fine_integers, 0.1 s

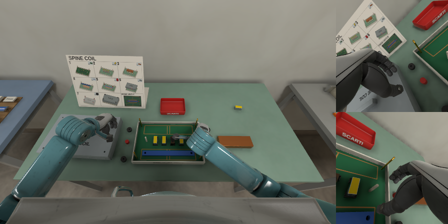R 381 -139 78, 1 0 -100, 87 -48 1, 70, tips 15 4 125, 24 89 126, 6 89 125. L 396 254 127, 0 0 -100, -100 1 0, 34, tips 15 -22 124, 24 -71 125, 7 -71 125. Base. Head 0 53. Camera 101 1 667, 60 0 -80, 0 -100 0
38148,-13890,7766,27050,15931,100,7024,1529,403,12460,2363,8929,12555,628,8925,12543,39571,25370,12739,22124,-22292,-22,3416,1528,-2221,12440,2359,-7140,12536,674,-7135,12511,0,0,0,8,9315

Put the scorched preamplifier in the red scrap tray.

38089,-12971,7722,27226,15632,104,7041,1534,414,12463,2361,8976,12552,625,8974,12545,39549,25302,12755,22120,-22293,-15,3405,1513,-2230,12442,2353,-7121,12532,671,-7141,12507,0,-4,0,-2,9320
